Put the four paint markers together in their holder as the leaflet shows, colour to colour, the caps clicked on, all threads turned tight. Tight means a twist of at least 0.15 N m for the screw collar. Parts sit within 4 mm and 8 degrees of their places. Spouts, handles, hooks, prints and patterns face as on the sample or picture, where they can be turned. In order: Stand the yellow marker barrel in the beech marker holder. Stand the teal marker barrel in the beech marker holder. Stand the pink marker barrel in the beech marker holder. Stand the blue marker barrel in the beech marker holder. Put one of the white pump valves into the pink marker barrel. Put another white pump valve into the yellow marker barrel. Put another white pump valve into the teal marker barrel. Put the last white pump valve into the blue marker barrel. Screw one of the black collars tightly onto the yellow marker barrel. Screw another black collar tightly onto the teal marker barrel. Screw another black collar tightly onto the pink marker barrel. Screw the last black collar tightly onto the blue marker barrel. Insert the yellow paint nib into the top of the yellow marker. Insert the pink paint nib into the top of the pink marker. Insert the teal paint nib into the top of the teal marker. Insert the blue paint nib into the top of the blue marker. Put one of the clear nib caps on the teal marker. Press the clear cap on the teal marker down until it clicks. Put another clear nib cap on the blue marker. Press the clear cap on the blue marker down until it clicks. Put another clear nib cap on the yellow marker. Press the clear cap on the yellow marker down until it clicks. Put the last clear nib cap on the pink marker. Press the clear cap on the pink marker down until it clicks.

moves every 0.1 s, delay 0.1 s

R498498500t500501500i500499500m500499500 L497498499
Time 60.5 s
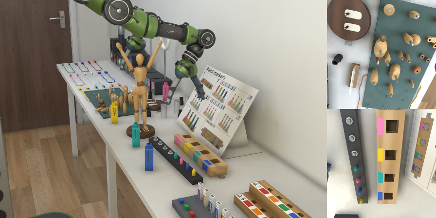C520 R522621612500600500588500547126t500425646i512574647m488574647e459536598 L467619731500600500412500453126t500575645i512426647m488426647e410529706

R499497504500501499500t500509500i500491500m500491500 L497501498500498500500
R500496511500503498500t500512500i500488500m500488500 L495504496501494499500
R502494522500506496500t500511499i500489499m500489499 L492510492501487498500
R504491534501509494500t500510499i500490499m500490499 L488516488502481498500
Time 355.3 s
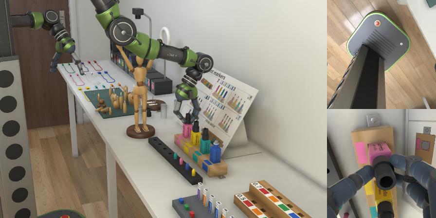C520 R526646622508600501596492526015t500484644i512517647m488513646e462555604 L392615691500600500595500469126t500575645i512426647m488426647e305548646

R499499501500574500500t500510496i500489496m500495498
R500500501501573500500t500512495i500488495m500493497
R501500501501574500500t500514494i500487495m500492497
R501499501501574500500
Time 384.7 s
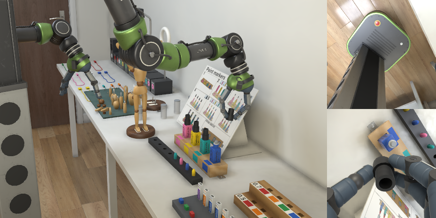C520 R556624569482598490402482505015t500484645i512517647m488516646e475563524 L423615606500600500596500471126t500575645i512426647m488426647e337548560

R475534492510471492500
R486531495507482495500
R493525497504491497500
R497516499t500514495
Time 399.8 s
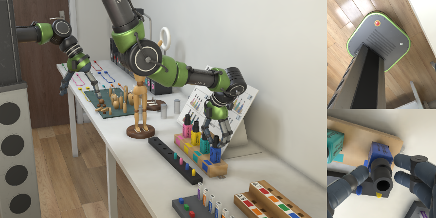C520 R547646568506600495576492436029t500476645i512523647m488523646e484560524 L423615607500600500596500471126t500575645i512426647m488426647e338548560

R498499498499427501500
R498499498500427501500
R499499498500427501500
R499498499500428501500
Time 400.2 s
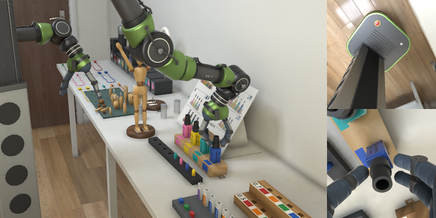C520 R547646567508600501599492511029t500476645i512523647m488523646e491556530 L423615607500600500596500471126t500575645i512426647m488426647e337548560

R499499499499428500500
R500498499499427500500
R500499499499427500500
R500499498499427500500
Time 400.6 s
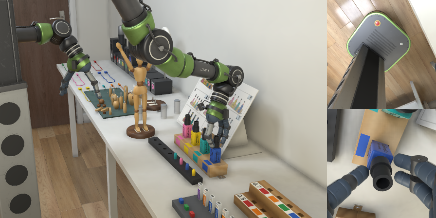C520 R548646567505600506560492579029t500476645i512523647m488523646e490555533 L423615607500600500596500471126t500575645i512426647m488426647e337548560

R500499499499427500500
R500499499499427500500
R500499500500428499500
R500499499500437499500
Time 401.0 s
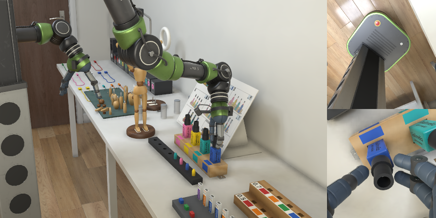C520 R548646567498600507484492598029t500476645i512523647m488523646e482559531 L423615607500600500596500471126t500575645i512426647m488426647e337548560

R500499499500448499500
R500499499499466499500
hold
hold
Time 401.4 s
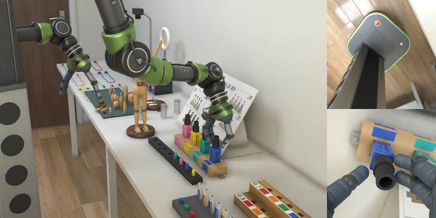C520 R548646567495600505427493568029t500476645i512523647m488523646e474563525 L423615606500600500596500471126t500575645i512426647m488426647e338548560

hold
hold
Rt500502500i500497500m500498500
Rt500504500i500495500m500495500
Ri500495500
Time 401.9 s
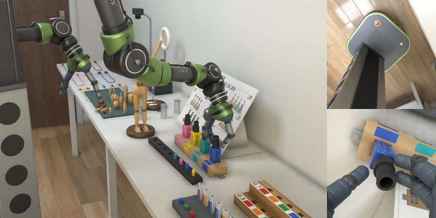C520 R548646567495600504425493566027t500477645i512521647m488522646e473563525 L423615607500600500596500471126t500575645i512426647m488426647e338548560

R499499499500502500500t500504500i500495500m500495500
R499500499500511500500t500504500i500495500m500495500
R499500499501524500500t500501500i500499500
R499500500501542500500t500503499i500496499m500498499
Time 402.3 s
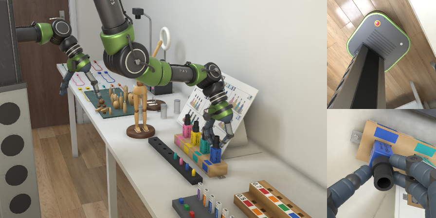C520 R548646567495600505429493570019t500481645i512517647m488516647e474562526 L423615607500600500596500471126t500575645i512426647m488426647e338548560

R498500499500557500500t500508497i500493497m500495498
R498499499500567500500t500509496i500492497m500494497
R498499499499571500500t500510496i500492497m500493497
R498499499499572501500t500511496i500491497m500492497
